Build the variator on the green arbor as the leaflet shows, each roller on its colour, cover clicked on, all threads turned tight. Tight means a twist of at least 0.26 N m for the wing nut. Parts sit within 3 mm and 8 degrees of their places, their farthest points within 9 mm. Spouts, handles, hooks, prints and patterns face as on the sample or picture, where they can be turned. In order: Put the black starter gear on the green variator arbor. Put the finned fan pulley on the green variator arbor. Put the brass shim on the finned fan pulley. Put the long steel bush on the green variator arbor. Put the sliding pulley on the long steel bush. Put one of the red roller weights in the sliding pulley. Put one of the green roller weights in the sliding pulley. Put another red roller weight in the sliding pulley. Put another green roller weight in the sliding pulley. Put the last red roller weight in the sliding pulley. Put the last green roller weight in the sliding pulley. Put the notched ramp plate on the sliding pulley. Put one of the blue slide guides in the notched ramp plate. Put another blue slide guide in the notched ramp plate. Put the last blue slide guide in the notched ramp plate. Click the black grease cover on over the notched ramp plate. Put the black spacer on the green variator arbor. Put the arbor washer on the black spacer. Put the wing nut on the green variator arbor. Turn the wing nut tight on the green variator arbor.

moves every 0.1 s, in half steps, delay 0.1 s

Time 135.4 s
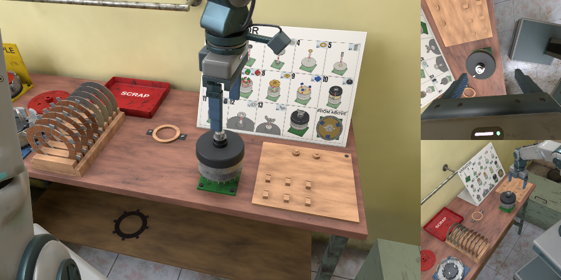C540 R503586375500600502465501406110e450482319

R497494494
R498500500
hold
hold
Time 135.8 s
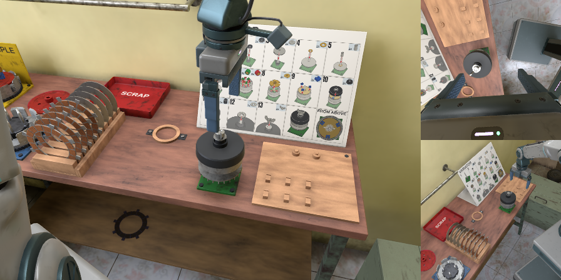C540 R502585373500600501465501406110e450481317

hold
hold
hold
hold
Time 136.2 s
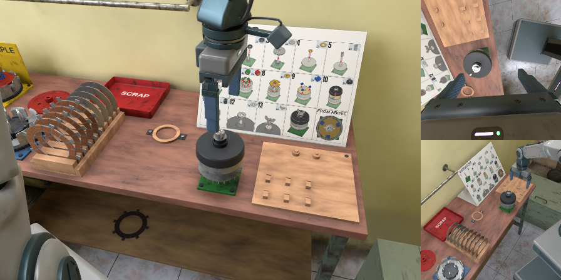C540 R502585373499600501465501406110e450482317

hold
hold
hold
hold
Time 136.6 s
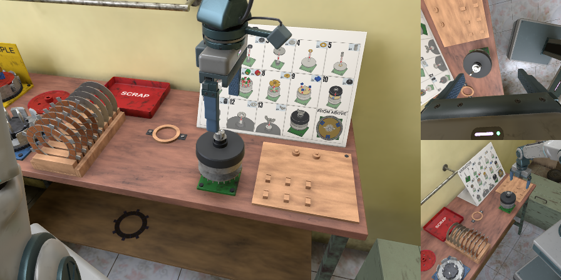C540 R502585373499600501465501406110e450482317

done
